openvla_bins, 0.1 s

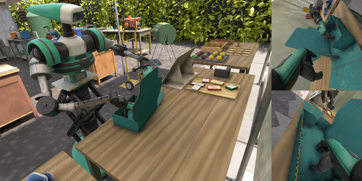R -18 170 981, 10 88 46, 84 -32 43, 60, tips 15 11 125, 21 85 125, 4 87 126, -13 85 122, -28 88 110. L 120 -42 1110, 53 85 2, 28 -20 94, 37, tips 15 -17 124, 15 -94 127, 6 -44 73, -10 -40 65, -21 -39 59. Base. Camera 618, -9 -88 -46

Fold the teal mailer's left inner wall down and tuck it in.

128 128 128 128 128 128 120 128 128 128 128 128 128 128 127 127 128 128 128 128 128 128 128 130 126 128 123 127 91 128 124 128 128 133 127 128 127 128 129 128 128 128 128 128 128 128 128
